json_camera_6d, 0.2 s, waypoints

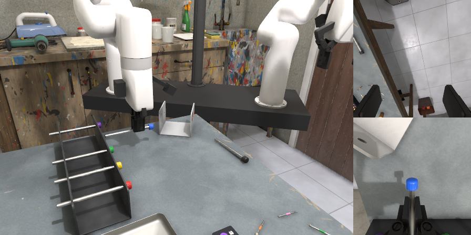R -103 12 701, -4 91 42, 44 39 -81, 7. L 384 -130 610, -1 90 43, 98 -8 19, 89. Camera 389, 1 -90 -43
{"right": {"position": [-0.103, 0.012, 0.701], "rotation": [0.897, -0.152, 0.414, 0.440, 0.389, -0.809], "gripper": 0.007}, "left": {"position": [0.384, -0.130, 0.610], "rotation": [-0.204, -0.425, 0.882, 0.979, -0.077, 0.189], "gripper": 0.089}}

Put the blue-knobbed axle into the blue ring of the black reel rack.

{"right": {"position": [-0.108, 0.013, 0.698], "rotation": [0.897, -0.152, 0.415, 0.441, 0.389, -0.809], "gripper": 0.000}, "left": {"position": [0.384, -0.130, 0.610], "rotation": [-0.204, -0.425, 0.882, 0.979, -0.077, 0.190], "gripper": 0.089}}
